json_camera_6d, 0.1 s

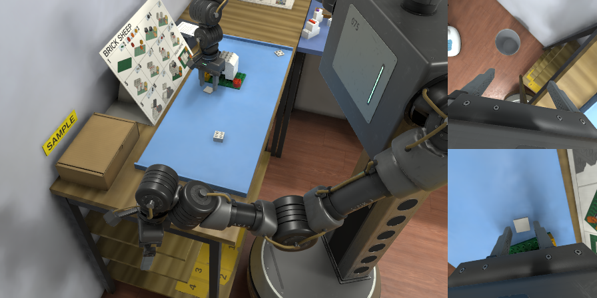R -57 -239 1404, -3 67 75, -87 -38 31, 45. L -187 219 889, -27 68 68, -19 -73 65, 110. Base. Camera 927, 3 -67 -75
{"right": {"position": [-0.057, -0.239, 1.404], "rotation": [-0.490, 0.640, -0.591, -0.871, -0.383, 0.307], "gripper": 0.045}, "left": {"position": [-0.187, 0.219, 0.889], "rotation": [-0.944, -0.049, -0.326, -0.188, -0.733, 0.654], "gripper": 0.110}, "base": [0.000, 0.000, 0.000]}

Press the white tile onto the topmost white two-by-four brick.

{"right": {"position": [-0.057, -0.232, 1.413], "rotation": [-0.490, 0.640, -0.592, -0.871, -0.383, 0.307], "gripper": 0.045}, "left": {"position": [-0.188, 0.219, 0.889], "rotation": [-0.944, -0.049, -0.326, -0.188, -0.733, 0.654], "gripper": 0.110}, "base": [0.000, 0.000, 0.000]}
